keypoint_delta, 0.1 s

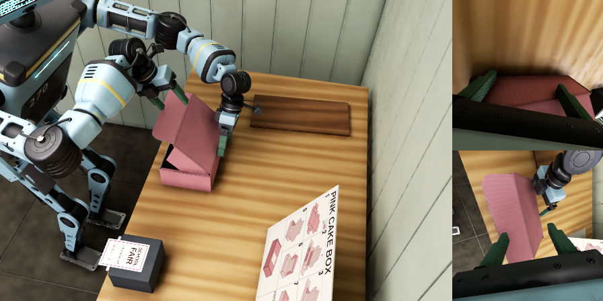R -156 867 906, 45 89 5, 88 -43 -17, 72. L -10 1068 923, -17 91 -38, -18 -41 -89, 110. Base. Camera 1118, 0 77 64, 100 1 0

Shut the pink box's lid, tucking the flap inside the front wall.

R500503499500500500500499500 L500500500502500499501500499 B500500500
